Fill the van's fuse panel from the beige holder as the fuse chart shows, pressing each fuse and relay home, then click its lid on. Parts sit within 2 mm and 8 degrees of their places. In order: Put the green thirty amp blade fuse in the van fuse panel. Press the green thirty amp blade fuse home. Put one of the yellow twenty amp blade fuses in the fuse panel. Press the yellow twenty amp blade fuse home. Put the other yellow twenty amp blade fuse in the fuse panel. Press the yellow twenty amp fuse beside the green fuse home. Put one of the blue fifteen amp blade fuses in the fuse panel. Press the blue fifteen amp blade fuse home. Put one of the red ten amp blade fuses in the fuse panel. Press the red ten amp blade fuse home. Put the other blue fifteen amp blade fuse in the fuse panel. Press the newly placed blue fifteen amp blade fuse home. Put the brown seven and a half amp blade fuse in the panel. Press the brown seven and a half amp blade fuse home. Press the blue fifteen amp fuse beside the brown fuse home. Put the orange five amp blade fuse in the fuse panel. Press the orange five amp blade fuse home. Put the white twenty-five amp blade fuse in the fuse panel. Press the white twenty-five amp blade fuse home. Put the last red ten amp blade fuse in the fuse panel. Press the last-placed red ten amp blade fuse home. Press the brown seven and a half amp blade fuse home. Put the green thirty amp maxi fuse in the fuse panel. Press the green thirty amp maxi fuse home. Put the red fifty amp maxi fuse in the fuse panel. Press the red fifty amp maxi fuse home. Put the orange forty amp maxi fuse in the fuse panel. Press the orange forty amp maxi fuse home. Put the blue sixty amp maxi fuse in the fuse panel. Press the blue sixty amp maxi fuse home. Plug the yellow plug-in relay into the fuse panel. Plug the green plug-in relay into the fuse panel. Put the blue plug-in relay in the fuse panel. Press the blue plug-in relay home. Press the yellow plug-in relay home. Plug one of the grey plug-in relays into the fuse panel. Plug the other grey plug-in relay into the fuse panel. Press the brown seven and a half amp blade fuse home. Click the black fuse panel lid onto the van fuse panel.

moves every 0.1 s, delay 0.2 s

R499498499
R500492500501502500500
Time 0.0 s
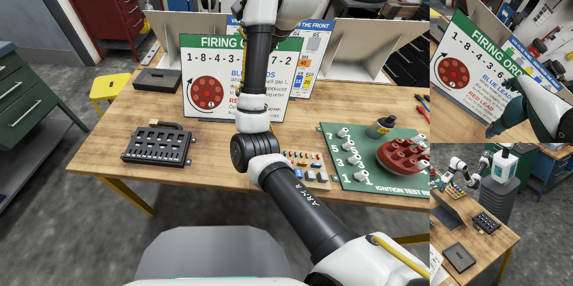C554 R530569374500600500498500600096t515488623i521606624m504606625r487607622l472604602e520583305

R502482502502504500500
R503469505504507499500
R505459508505510499500
R508455513506512499500
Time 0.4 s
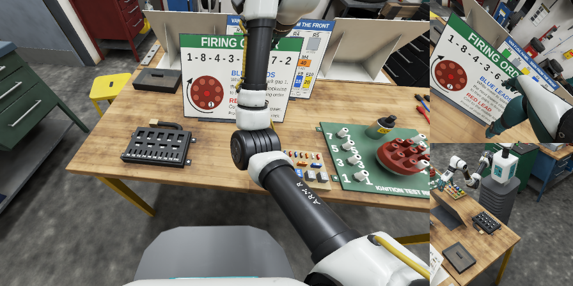C554 R531565375500600502502498600096t515488623i521606624m504606625r487607622l472604602e520582306

R512454520506513499500
R516461528506513499500
R519468535507514498500
R521477540507514497500
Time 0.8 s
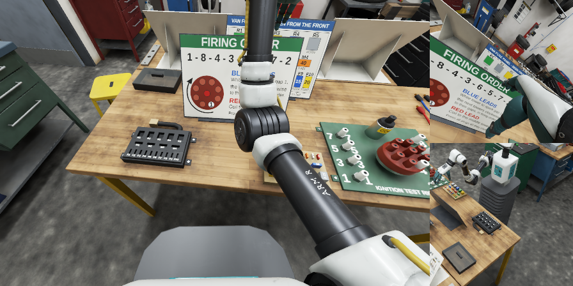C554 R536546384502599510521490597096t515488623i521606624m504606625r487607622l472604602e523565312

R521484543507512497500
R520488542507511498500
R519490538506510498500
R516491533505508498500
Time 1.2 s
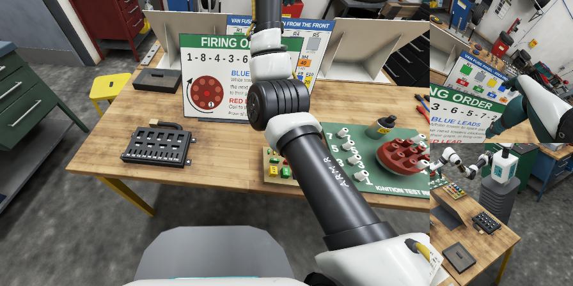C554 R544540399507598516535482592096t515488623i521606624m504606625r487607622l472604602e527555314

R512493527504506498500
R509494521504505499500
R506495515503504499500
R503497508
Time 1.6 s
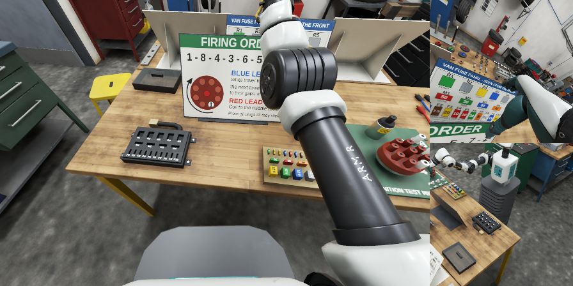C554 R550537412512597520545477586096t515488623i521606624m504606625r487607622l472604602e530541314

R501498502
R499499499501500500500
hold
hold
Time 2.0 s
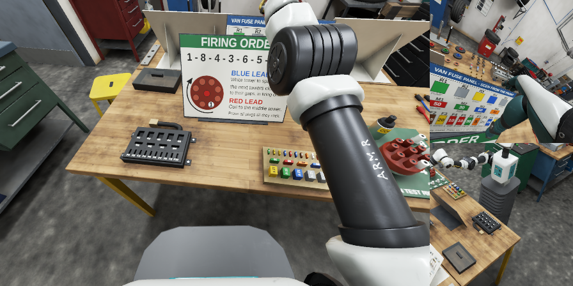C554 R552536415513597522547475585096t515488623i521606624m504606625r487607622l472604602e532533313

R499498498
hold
Rm500498500
Ri498500500m500481499r500489501l500498501
Ri496500500m500456485r500458494l502476507
Ri495500500m502445462r502437467l506446496
Rm502459456r503450448l507439468
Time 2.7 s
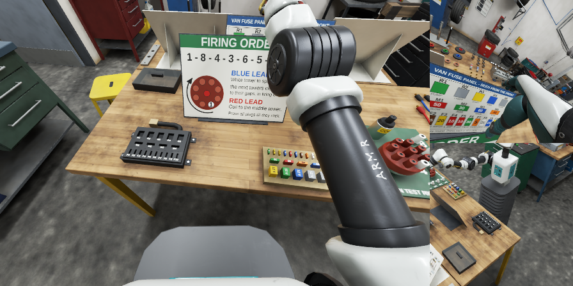C554 R552536416513597522547474585096t515488623i520606624m504594625r487599622l472602603e532533313

Ri498500500m502483469r502477457l505462455
Rl501489465
Rm500499494l500500486
Rt500501500i500499500m500500496r500501495l500501494
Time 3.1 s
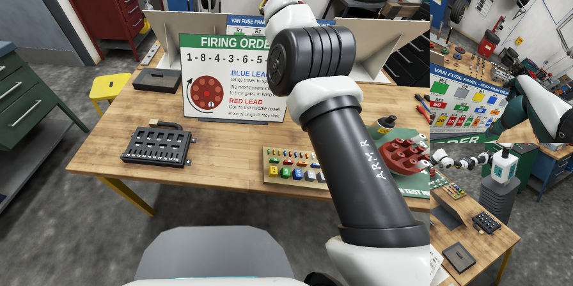C554 R552536416513597522547474585071t515488623i516605624m506544580r490540572l479538570e532533313

R505500494t500512501i500489501m500500497
R515502488t500514501i500488501
R528506482t500515501i500485501
R538508476499501500500t500513500i500486500
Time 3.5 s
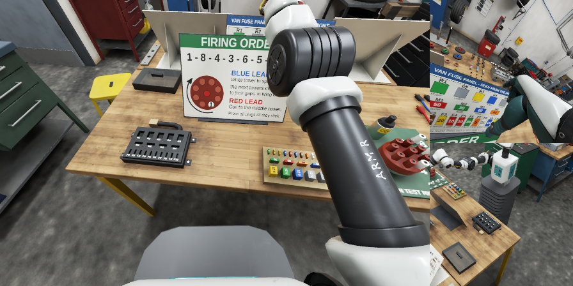C554 R554536415513597522547474585061t515495624i516598625m506544575r490540567l478539560e533538314

R544511472498501501500t500513500i500487500
R546512471498501501500t500513500i500488500
R547514471497501502500t500512500i500488500
R547515471497501502500t500510500i500488500
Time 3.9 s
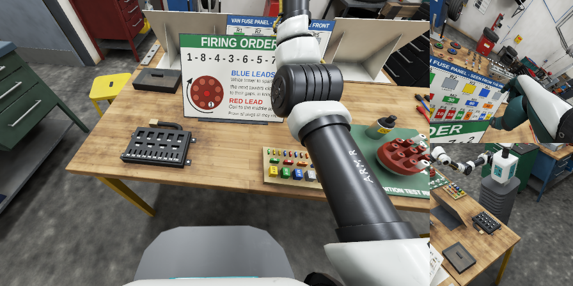C554 R569541405512597521548476584036t515512624i516581625m506544575r490540566l478539560e542553315

R548516471496502502500t500509500i500495500
R546517472496502502500t500502500i500496500
R546518472496502502500t500503500i499498500
R546519471496502502500t500506499i500492499m500500499r500500499l501500499
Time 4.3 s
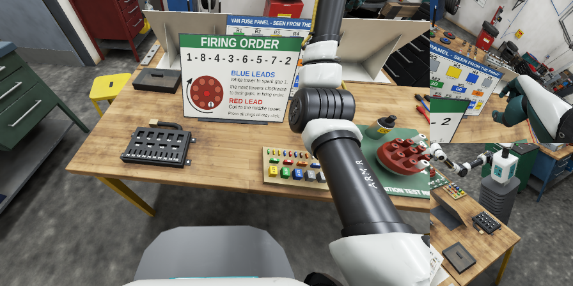C554 R589548394510598517550481584018t515524625i516570625m506544575r490540566l478539560e555563313

R546519472496502503500t502521494i503478493m500500497r500500497l501500497
R546520472495502503500t499500500i500501500m500499500r500499500l501500500
R546521473495502503500t500494501m500500501r500500501l500500501
R545522473496502502500t499489503
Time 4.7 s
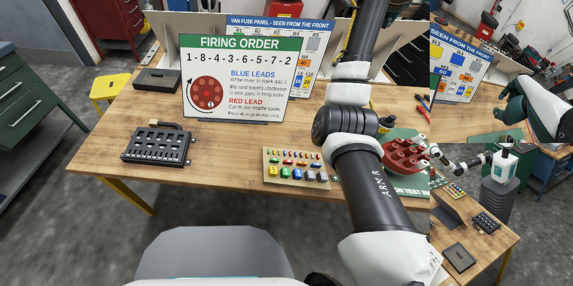C554 R607556383506599511553487584000t516536622i517555622m506544573r490540565l479539558e571570307

R544523473496502502500
R544524473496502502500
R544525473497501502500
R543525474498501502500
